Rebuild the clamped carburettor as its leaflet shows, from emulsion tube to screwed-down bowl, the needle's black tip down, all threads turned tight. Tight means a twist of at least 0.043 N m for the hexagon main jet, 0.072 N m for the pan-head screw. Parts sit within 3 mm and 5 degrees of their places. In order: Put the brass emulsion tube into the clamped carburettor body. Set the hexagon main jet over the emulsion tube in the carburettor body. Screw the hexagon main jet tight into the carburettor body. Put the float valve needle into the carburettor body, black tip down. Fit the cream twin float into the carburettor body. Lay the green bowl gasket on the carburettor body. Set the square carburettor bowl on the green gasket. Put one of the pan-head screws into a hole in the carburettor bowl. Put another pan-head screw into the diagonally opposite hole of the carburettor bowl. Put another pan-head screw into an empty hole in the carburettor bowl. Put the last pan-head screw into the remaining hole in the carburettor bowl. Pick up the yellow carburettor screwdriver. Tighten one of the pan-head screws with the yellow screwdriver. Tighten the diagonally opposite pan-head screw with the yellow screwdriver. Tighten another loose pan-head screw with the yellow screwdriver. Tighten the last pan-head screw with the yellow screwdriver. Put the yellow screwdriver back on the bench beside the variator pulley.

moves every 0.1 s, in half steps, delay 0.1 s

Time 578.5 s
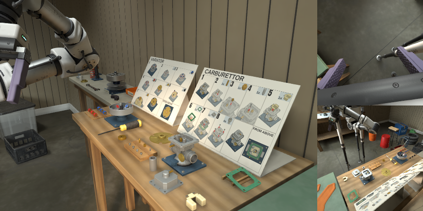C518 R424529352490583446401488498110e438525461

hold
B502497500
B509490500
B518481500
B525473500
B530467500
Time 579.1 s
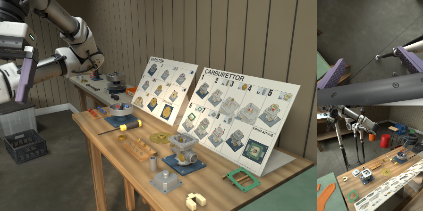C518 R433528349490583446401488498110e447525458

B532465500
B531466500
B527470500
B521477500
B513486500
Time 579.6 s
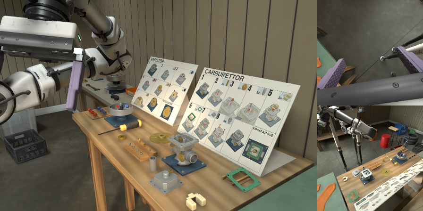C518 R455529340490584446401487498110e468525449

hold
hold
hold
hold
hold
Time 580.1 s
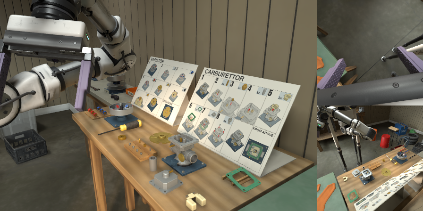C518 R456528340490583446401488498110e470525449

hold
hold
R505502530500496500500
R511504563500492500500
R516508591502482499500
R521514604502470499500
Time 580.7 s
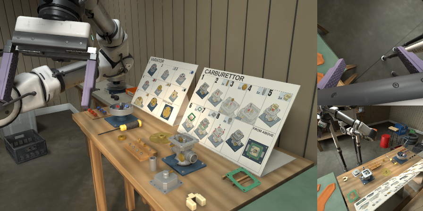C518 R457529349493583445401488494110e461532457

R524518609503462497500
R524522611505458497500
R526526612505454497500
R526530612505454497500
R525532614505452497500e377550529
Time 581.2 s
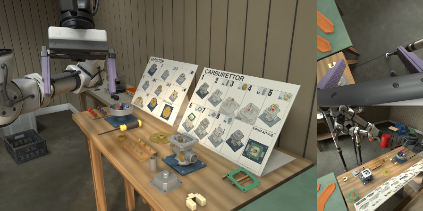C518 R463535378515585449410491458110e432547472

R525534614505450497500e358536524
R523538613503448495500e345522511
R523540613503448495500e365530497
R524540611503448495500e390538487
R524542611503448495500e394524480
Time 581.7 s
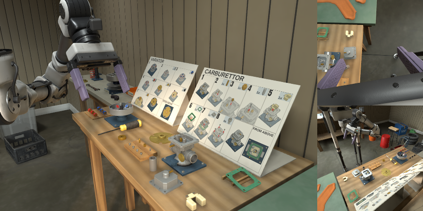C518 R469545408539585464438495422110e396557473

R521546613505446495500e399522477
R519546612505446495500
R520548610503446495500
R520552608503444495500
R518556608503444495500
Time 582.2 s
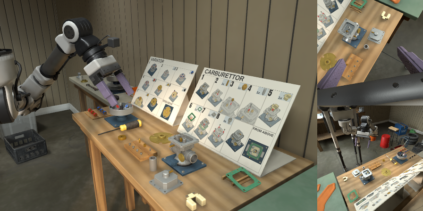C518 R475557437554583489482498402110e377567466

R517558605504444493500
R515564603504444493500
R514568598503446495500
R512574592503448495500
R510580583503450495500
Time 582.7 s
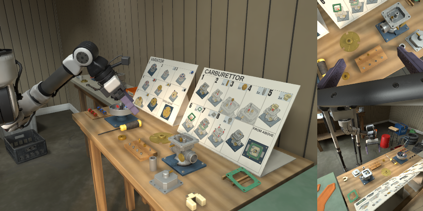C518 R479574464557580519532500405110e371579458

R507582562503464497500
R505578538502480499500
R501562519e498542468
R502542507e498530477
R502522500
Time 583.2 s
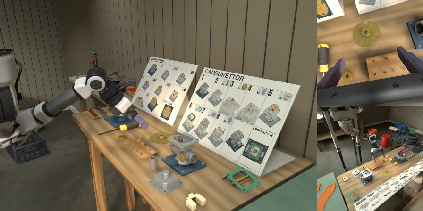C518 R480591475552579532552500415110e370588452

hold
hold
R500500500
R500502500500500500460
R500508500500498500460
R502514500500498500460
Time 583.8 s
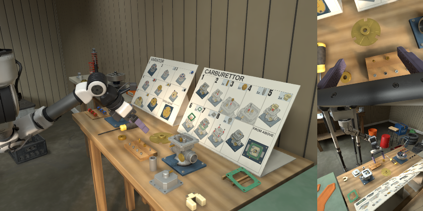C518 R480594475552579533553500415110e370590450

R502518500
R502518500498500500460
R500518500498500500460
R502518500500500500460
R502518500500500500462
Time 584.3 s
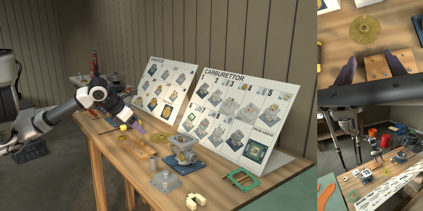C518 R481600476552579533553500415046e369593447

R500518500
R500520502
R500524500
R500528498
R500526500
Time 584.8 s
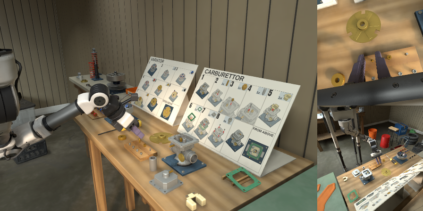C518 R481606476552579532553499415022e368596444

R500516502
hold
hold
R500500498500500500478
hold
hold
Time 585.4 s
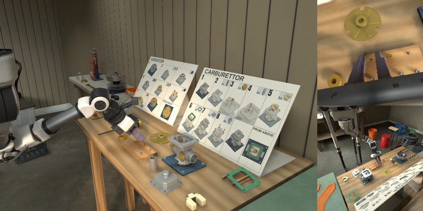C518 R481608476552579532553499415022e368596443

hold
hold
hold
hold
hold
R500474500
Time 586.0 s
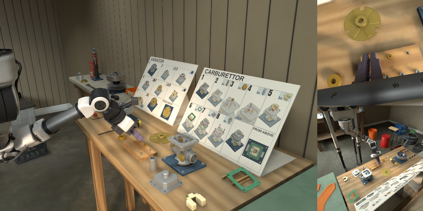C518 R481608476552579532553499415005e368596443

R505448497
R518430486
R534424471
R548428456
R558440449
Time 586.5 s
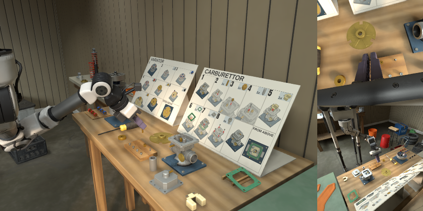C518 R487590470552579532553499415005e378588456

R566452442
R569460439
R571466438502500499500
R571472438e593452534
R572478436e594440530
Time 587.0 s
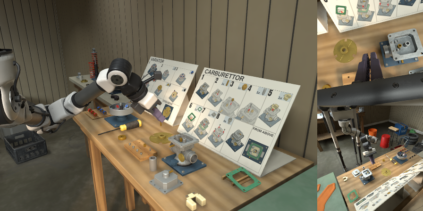C518 R505580454552579533554500416005e403578467

R569482437e586434526
R561490445e576436517
R548498456e561462505
R529510474e533492498
R511518488
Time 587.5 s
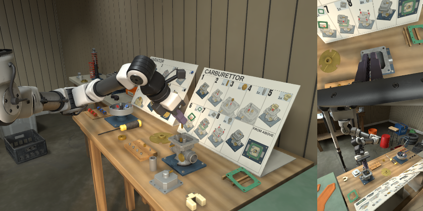C518 R520579441552579533554500416005e421566470

R502514499
R500506500
hold
R500500500
R500502500
R500518500
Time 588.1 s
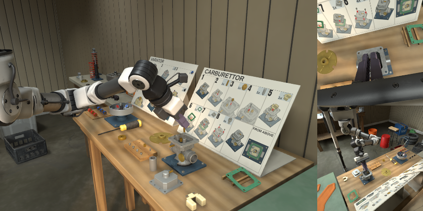C518 R520581441552579533553500415005e421567470

R500534498
R500532500
R500522500
R500512500
hold
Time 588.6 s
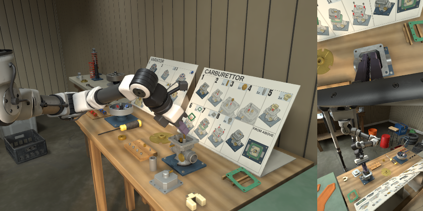C518 R520587441552579533553500415005e419570469

hold
hold
R500510500
R500520500498500500510
R500516500
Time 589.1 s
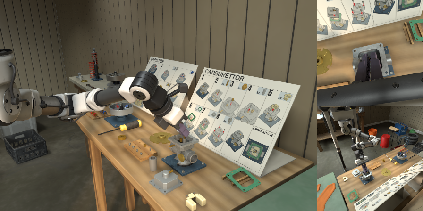C518 R520589441552579533553500416005e418571469

R500506500500500500500
hold
R500496500
R495476503497494503500
R487460511494486507507e519470507
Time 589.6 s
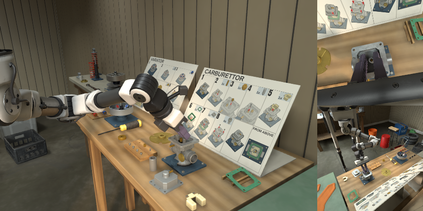C518 R520588441551579533555499416015e419571469

R462466530485464517500e509430521
R436484550477444527500e493396529
R421498561468434527500e468388527
R416510562465432524500e450392520
R417520560462432521500e439416512
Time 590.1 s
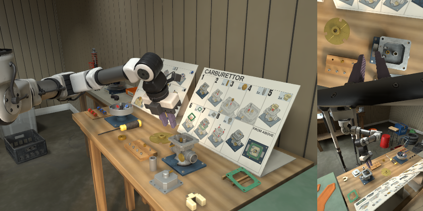C518 R503585453518594529587499451022e414547475

R422530557461434517500e433442506
R429544552462440511500e428490500
R439554547466446506500e435534496
R457558532477462502500
R475558518487480501500
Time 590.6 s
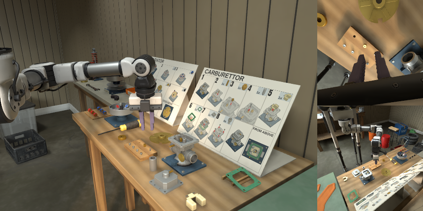C518 R486597465500600502600500501022e397546475

R490546508
R498534501500498500500
R500516500
R500506500
hold
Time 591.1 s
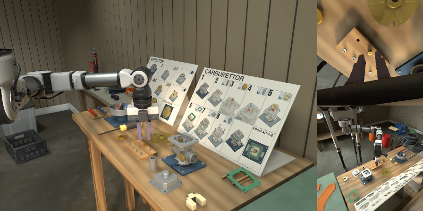C518 R485604466500600500600500504022e395550474

hold
R499516498500502500500
R499530496500504500500
R499532498
R500524500
R500512500
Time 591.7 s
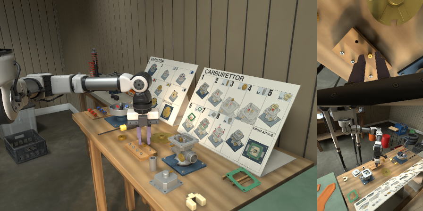C518 R485610466500600500600500502022e395553474

R500504500
hold
R500500500500500500478
hold
hold
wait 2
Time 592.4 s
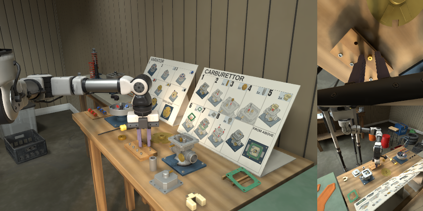C518 R485611466500600500600500503010e395553474

hold
hold
hold
R500476500
R505448497
R518428486500494500500
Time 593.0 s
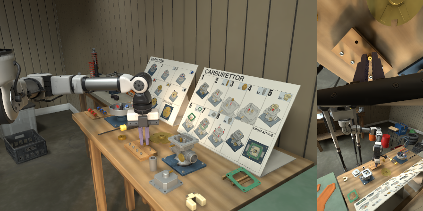C518 R485606466500600500600500503009e395550474

R536422472498488500500
R551428459498484500500
R562440452500482500500
R571452448500480500500
R574462444500480500500
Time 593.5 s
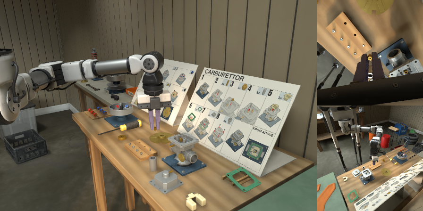C518 R499588455500600500598500517009e412541476

R577470441500480500500
R577476441500480498500e591490484
R567486449500482498500
R553498460500486500500
R533510477
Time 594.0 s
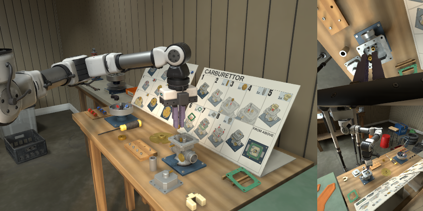C518 R517583441499600500594500534009e434537472

R513520491
hold
R500504498
R500500498
hold
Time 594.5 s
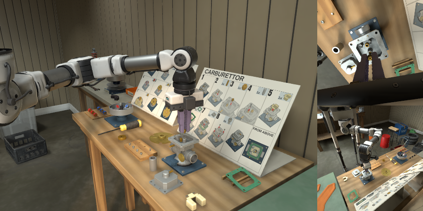C518 R519586440500600500594500534009e435539471

R500502500
R500512498500498498500
R501522496
R500522498
R500518500498506500500
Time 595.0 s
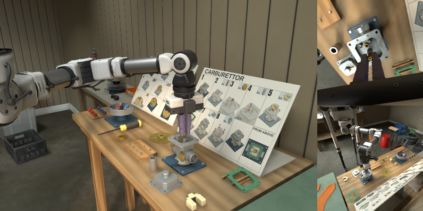C518 R519589439500600500594499535009e435540471

R500510500500534500500
R500504500500566500500
R500502500502590500500
R500502500500604500500
R500502500500610500500
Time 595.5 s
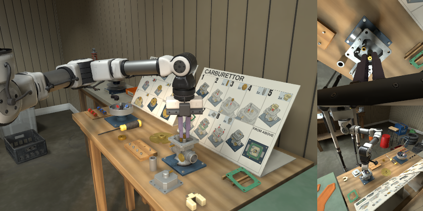C518 R519590439501600500596499473009e435540471

R500502500502610500500e500502500
R500502500502610500500
R502502499501612502500
R502502499501612502500
R502502499500610500500
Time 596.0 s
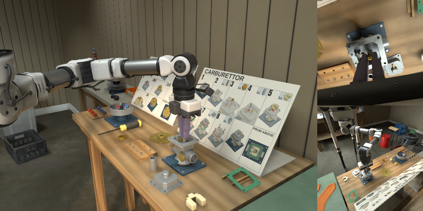C518 R519590440500600500527500404009e435540471

R502502499500610500500
R500502498500612500500
R500502498500612500500
R500502498500610500500
R500502498502610500500
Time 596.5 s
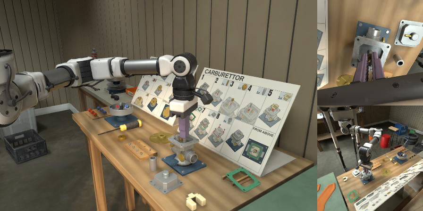C518 R519590440500600500432500427009e434539471

R500502498502612500500
R500502498501612502500
R500502498500610502500
R500502498500610502500
R500502498500610500500
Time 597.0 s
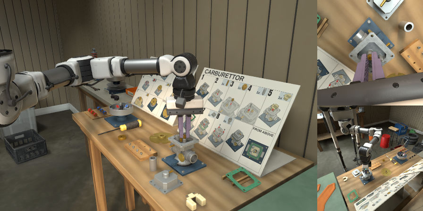C518 R519590440500600500400500510009e435538471

R499502498502612500500
R499502498502612500500e502514500
R499502498501610502500
R499502498500610502500
R499502498501612502500
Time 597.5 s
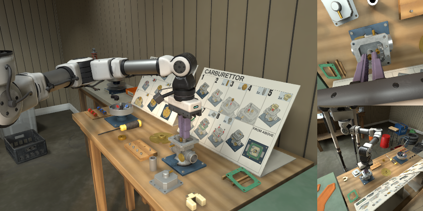C518 R519590440501600500466500594009e434539471

R499502498501604502500
R499498498501566502500
R498494500500524500500
hold
hold
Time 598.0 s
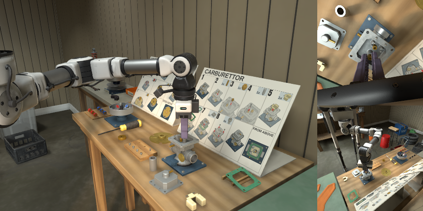C518 R519590440501600500516500599009e434539471

R499494498500498500510
R499494498500498500508
hold
hold
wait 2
R500500502500492500500
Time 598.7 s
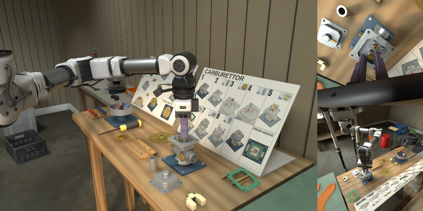C518 R519590439501600500515500599017e434539471

R500500502500456500500
R500500500498416500500e502504500
R500502498498396500500
R500504500498392500500
R500502500500390500500
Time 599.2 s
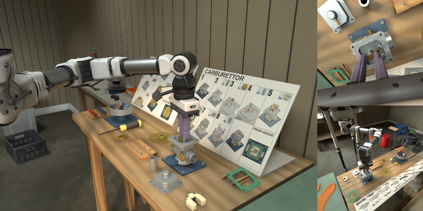C518 R519590439501600500447500585017e434539471

R500500500500390500500e502504500
R500502500499392498500
R502502500499392498500
R502500500498392500500
R500500500498390500500
